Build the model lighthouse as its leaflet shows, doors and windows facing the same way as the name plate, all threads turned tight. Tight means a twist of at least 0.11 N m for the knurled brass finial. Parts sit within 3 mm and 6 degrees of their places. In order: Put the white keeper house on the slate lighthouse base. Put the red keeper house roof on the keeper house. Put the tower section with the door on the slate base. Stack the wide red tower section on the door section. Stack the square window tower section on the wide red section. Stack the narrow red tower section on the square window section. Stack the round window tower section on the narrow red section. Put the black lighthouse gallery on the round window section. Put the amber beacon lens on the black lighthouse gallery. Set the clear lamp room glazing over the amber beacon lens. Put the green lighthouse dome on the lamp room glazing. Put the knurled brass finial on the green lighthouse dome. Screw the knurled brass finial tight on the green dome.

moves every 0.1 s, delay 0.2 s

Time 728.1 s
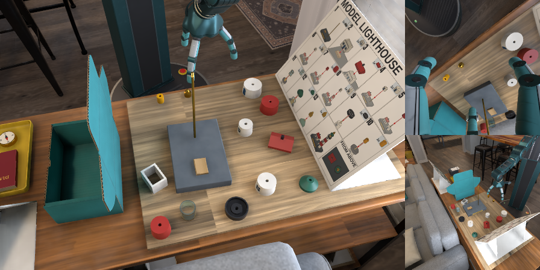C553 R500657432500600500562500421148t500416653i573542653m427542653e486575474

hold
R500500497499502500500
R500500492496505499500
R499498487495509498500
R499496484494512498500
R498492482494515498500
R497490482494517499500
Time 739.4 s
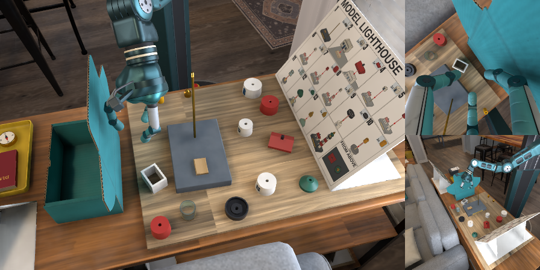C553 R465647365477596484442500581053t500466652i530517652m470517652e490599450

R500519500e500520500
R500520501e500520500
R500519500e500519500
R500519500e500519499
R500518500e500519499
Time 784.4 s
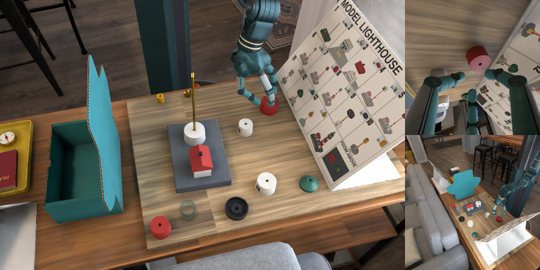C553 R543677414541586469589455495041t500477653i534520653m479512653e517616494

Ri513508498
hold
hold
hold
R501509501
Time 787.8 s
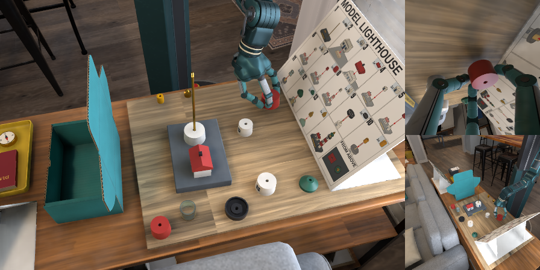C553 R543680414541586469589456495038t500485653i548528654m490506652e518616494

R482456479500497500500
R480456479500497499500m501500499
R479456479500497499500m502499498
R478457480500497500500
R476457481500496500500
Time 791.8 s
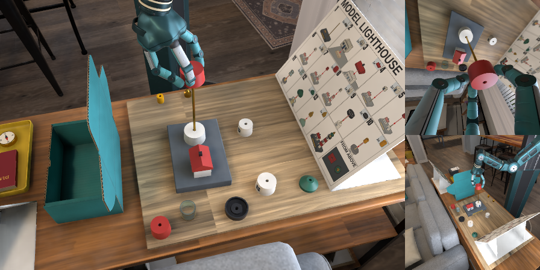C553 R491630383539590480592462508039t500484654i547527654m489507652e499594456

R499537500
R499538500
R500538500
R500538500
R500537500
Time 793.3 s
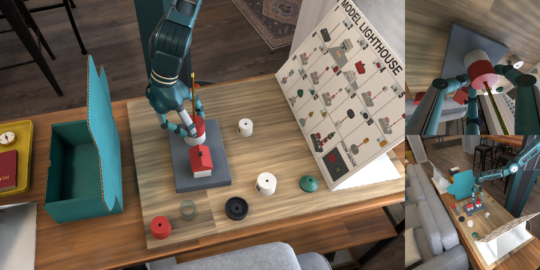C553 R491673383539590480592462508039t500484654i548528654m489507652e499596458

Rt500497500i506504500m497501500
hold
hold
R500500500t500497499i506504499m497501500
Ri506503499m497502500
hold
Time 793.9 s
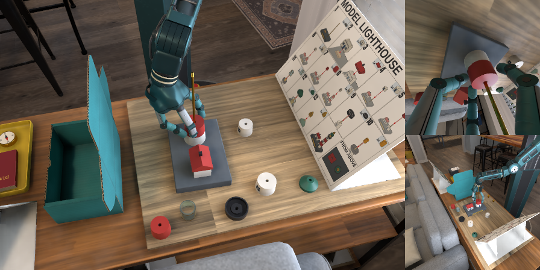C553 R491673383539590480592462508047t500482654i553530654m486508652e499596458

hold
hold
Rt500501500i500500499
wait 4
R496491501
R491483502
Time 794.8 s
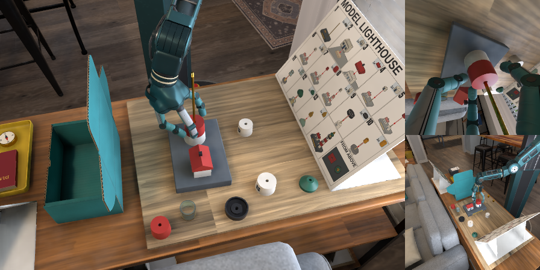C553 R491673383539590480592462508054t500481652i558533652m483510652e499596458

R489479503
R491480503
R495488501
R498497500
R500500500
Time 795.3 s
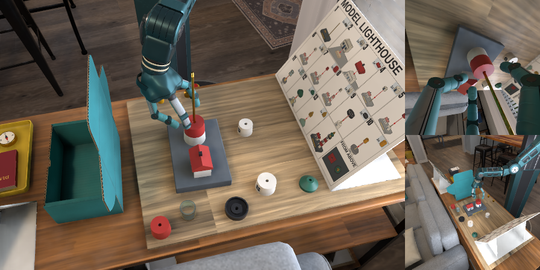C553 R487665384539590479592462508054t500481652i558533652m483510652e498598460

hold
hold
R501489499500497501500t500486500i476486501m487508500
R502477498499494501500t500480500i476486500m482510500
R507468497499491501500t500481500i481489500m483510501
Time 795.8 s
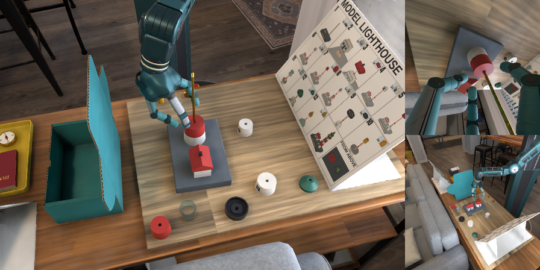C553 R487664384539590480592462509054t500480652i558533652m483510652e498598460

R513464498499488501500i493496499m490506500
R522461496499486502500
R530462494498486502500
R535467489497485503500
R537473486497484504500
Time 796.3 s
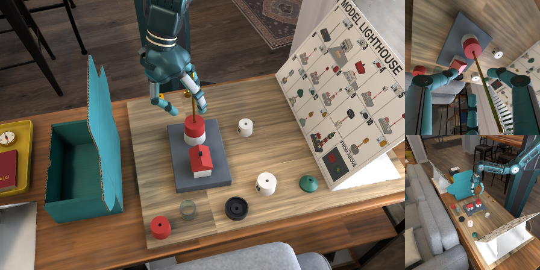C553 R494645382539591486590466528065t500459653i535520653m465520652e500598460

R535479483496484505500
R531485482495484505500
R529491481495485506500
R527494481495485507500
R526496480495485508500
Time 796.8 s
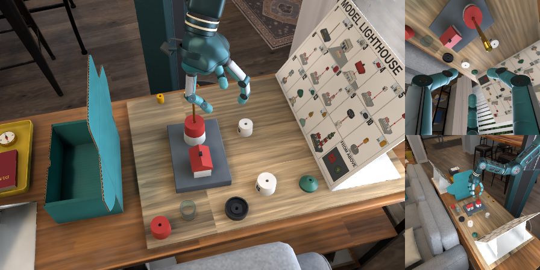C553 R512633374534593490580477556065t500459653i535520653m465520652e509594454

R526497480495486508500
R526498480494486508500
R524499481494486508500
R523499483494486507500
R521499484494487507500
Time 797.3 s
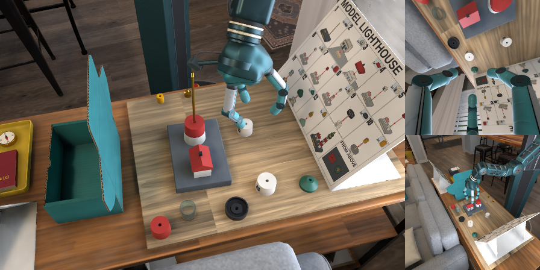C553 R526632363523597489563494577065t500459653i535520653m465520652e518588448

R519500486495489506500
R516499489496491505500
R513499492496493505500
R510499493497495504500
R505500496498497502500
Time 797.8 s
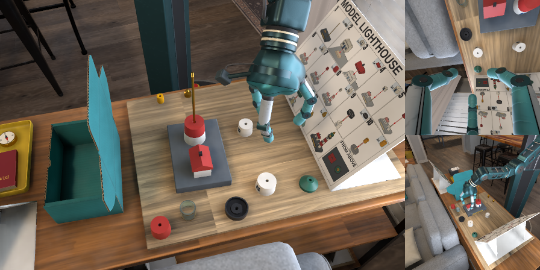C553 R536632356514598485545508589065t500459653i535520653m465520652e524583445

hold
hold
hold
hold
R500503501
R500508501e500508500
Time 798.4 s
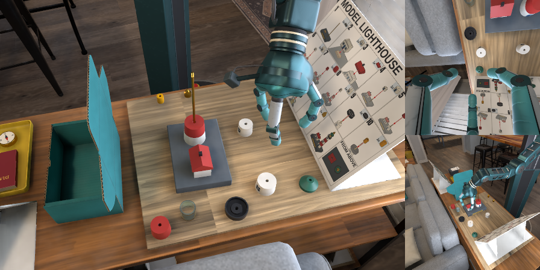C553 R538632354512598483541511590065t500459653i535520653m465520652e526582445

R500514500e500515499
R500520500e500520499
R500524500e500520500
R500524500e500519500
R500521500e500519499
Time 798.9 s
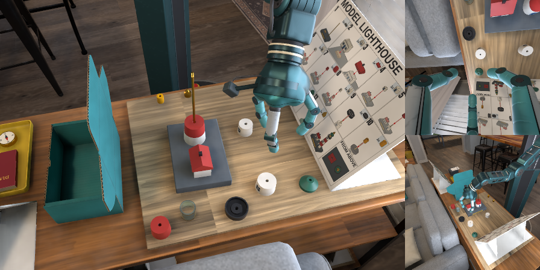C553 R538639354512598483542511590065t500459653i535520653m465520652e526587445

R500519500e500520499
R500519500e500520500
R501518500e500520500
R501520500e500520500
R500521500e500520500
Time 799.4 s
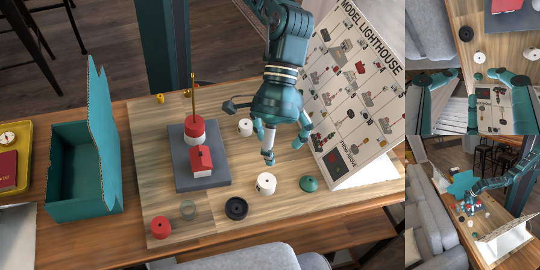C553 R538651354512598483542511590065t500459653i535520653m465520652e526598445

R500519500e499520500
R500519500e500520500
R500520501e500520500
R500520501e500519500
R500518500e500518500
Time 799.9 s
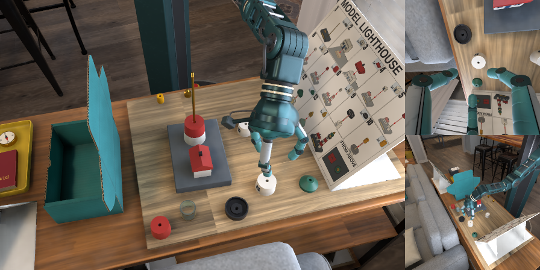C553 R538660354512598483542511590065t500459653i535520653m465520652e526609445

R500517500e500518499
R500518500e500519499
R500519500e500520500
R500517500e500520499
R500513500e500519499
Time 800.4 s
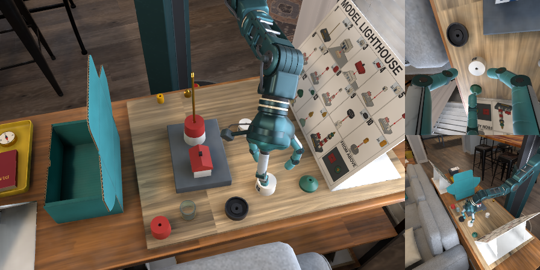C553 R538671354512598483542511590065t500459653i535520653m465520652e526619445

R500507500e500512499
hold
hold
hold
hold
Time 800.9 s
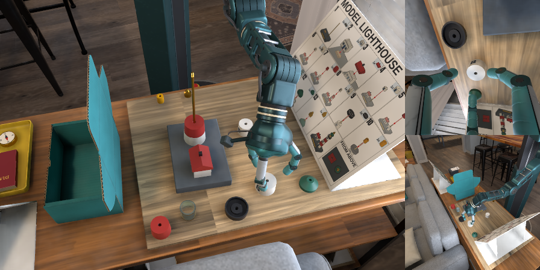C553 R538676354512598483542511590065t500459653i535520653m465520652e526627445

R500510501501499500500
R501518502
R501521501
R500519501
R500515500
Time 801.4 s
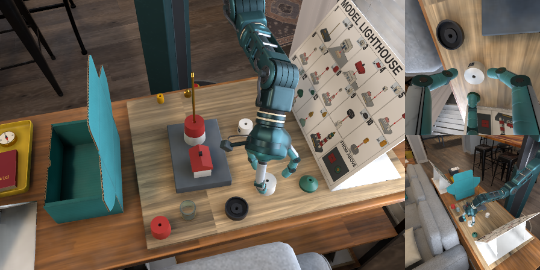C553 R539681355512598484541510591065t500459653i535520653m465520652e526627445

R500512500
R500507500
R500503500
hold
R500500500
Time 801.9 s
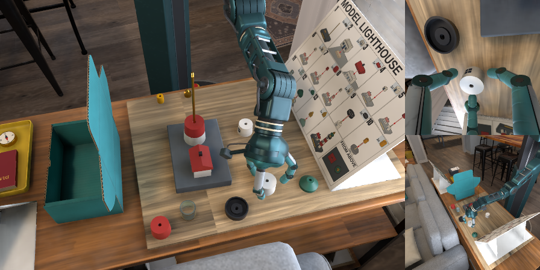C553 R539688355512598484541510591065t500459653i535520653m465520652e526626444

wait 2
Rt500505500i496497500m504498500
hold
Rt500505500i496497500m504498500
Rt500505500i496497500m504498500
Rt500505500i496497500m504498500
Rt500505500i496497500m504498500
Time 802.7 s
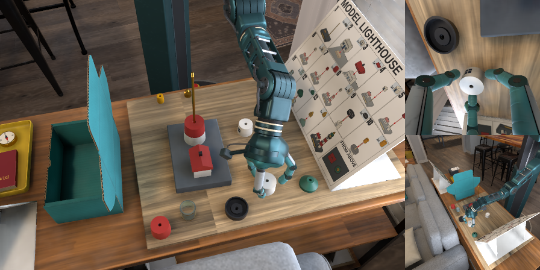C553 R539688355512598484541510591055t500464653i531518652m468518652e526626444

Rt500505500i496497500m504498500
Rt500505500i496497500m504498500
Rt500501500i499500500m504498500
Rt500502499i498499499m501500500
Rt500505498i494497498m505497498
Rt500509497i489494496m508495497
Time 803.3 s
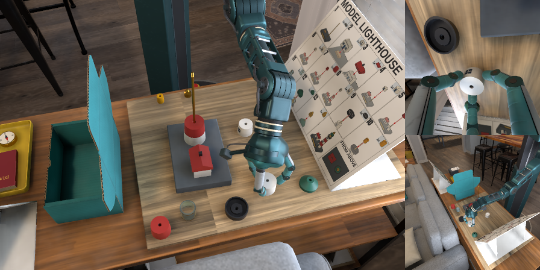C553 R538688355512598484541510591044t500470653i527515653m473515653e526626444

Rt500511497i487493496m511494496
Rt500510497
hold
hold
R500499500i489493495
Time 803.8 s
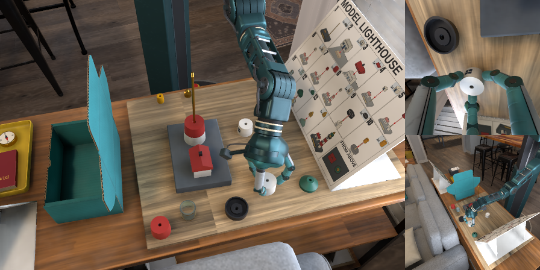C553 R538688355512598484541510591042t500472653i526515652m474515652e526626444

R500495500e499495500
R500489500e499489500
R500482500e499483500
R500478501e499481501
R500474501e499480501
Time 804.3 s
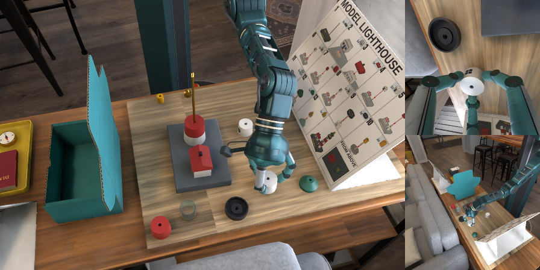C553 R539685354512598484541510591042t500472653i525515652m474515652e526624444

R500475500e499480501
R500479500e499480500
R500481500e499480500
R500482500e499480500
R500480500e499480500
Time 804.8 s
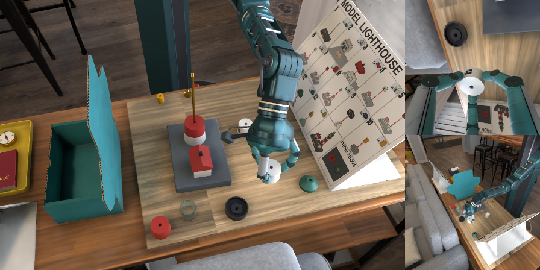C553 R539672355512598484541510591042t500472653i525515652m474515652e526613445

R500479500e499480500
R500480500e499481500
R500482501e499481500
R500481501e499480500
R500479500e499479500
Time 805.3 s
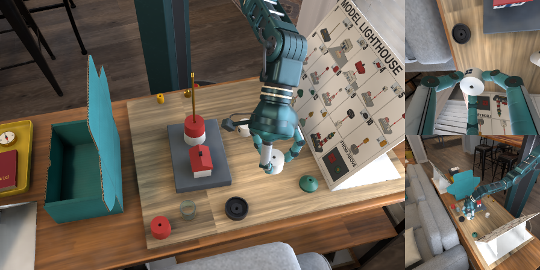C553 R538661355512598484541510591042t500472653i525515652m474515652e526602445

R500479500e499480500
R500480500e499480500
R500480500e499480500
R500480500e499480500
R500482500e499480500
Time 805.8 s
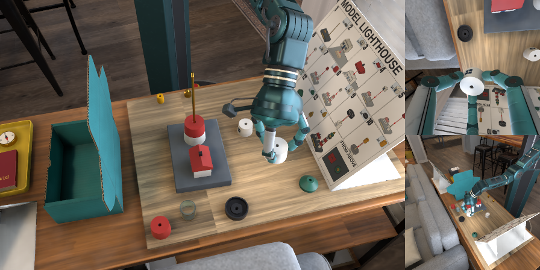C553 R538650355512598484541510591042t500472653i525515652m474515652e526592445

R500486501e500480500
R500491500e500485500
hold
hold
hold
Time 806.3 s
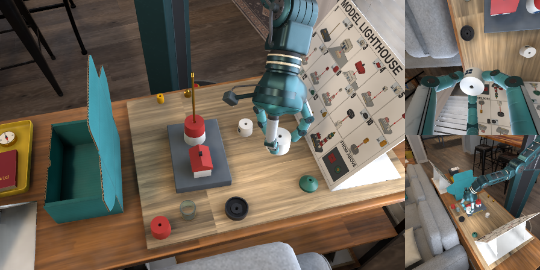C553 R538643355512598484541510591042t500472653i525515652m474515652e526581444

hold
hold
R502505507501504499500
R505510515501508500500
R507516521501511500500
R508518525502513500500
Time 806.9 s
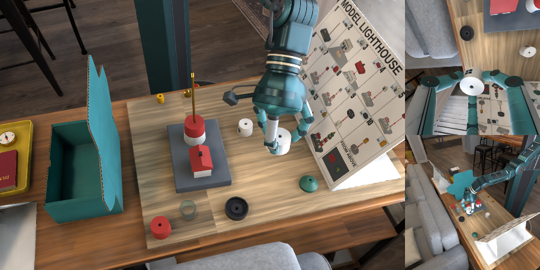C553 R538643355512598484541510590042t500472653i525515652m474515652e526582445

R508521530502515501500
R509522533501517501500
R509523535501518501500
R508522536501518501500
R508522537500517500500
